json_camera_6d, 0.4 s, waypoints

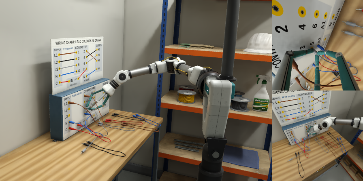R -297 115 1698, -71 70 -2, 65 64 -41, 11, tips 0 -24 200, 5 1 197, -5 1 197. Base. Camera 1525, 5 -97 -24
{"arm": {"position": [-0.297, 0.115, 1.698], "rotation": [0.276, 0.304, 0.912, 0.648, 0.642, -0.410], "gripper": 0.011, "thumb": [0.000, -0.024, 0.200], "index": [0.005, 0.001, 0.197], "middle": [-0.005, 0.001, 0.197]}, "base": [0.000, 0.000, 0.000]}

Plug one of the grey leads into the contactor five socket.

{"arm": {"position": [-0.293, 0.114, 1.699], "rotation": [0.276, 0.306, 0.911, 0.645, 0.644, -0.411], "gripper": 0.029, "thumb": [0.000, -0.016, 0.199], "index": [0.019, 0.011, 0.199], "middle": [-0.018, 0.011, 0.200]}, "base": [0.000, 0.000, 0.000]}
